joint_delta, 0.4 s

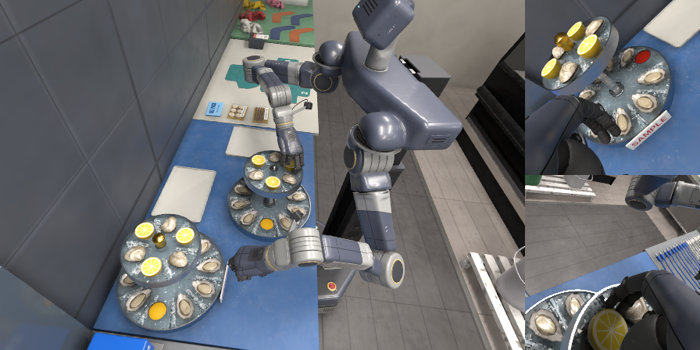R joints 30 79 -86 127 91 -64 -12, 224 21 218, 0 0 -100, -31 95 0, 54, tips 15 12 124, 24 81 125, 6 81 125, -10 41 60, -22 41 54. L joints 94 47 -62 109 67 -90 -23, 394 389 187, 0 0 -100, -94 34 0, 43, tips 14 -18 124, 24 -76 125, 6 -76 126, -10 -40 66, -21 -39 59. Torso joints 610. Base. Camera 442 713 910, -12 -67 -73, -99 10 6

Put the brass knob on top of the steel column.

R497520524500529493503501t500500500i500501500m500500500r500500503l501498505 L500500500500500500500501t500499500i500500500m500500500r500500500l500500500 B500500500
